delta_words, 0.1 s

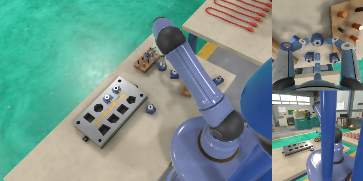R 29 1055 856, 0 100 0, -12 0 99, 55, tips 0 -35 147, 31 18 147, -31 18 146. Base. Camera 1965, -9 84 54, 99 10 0

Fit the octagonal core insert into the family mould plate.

R right 1 down 15 close 21t500512500i489494500m510494500
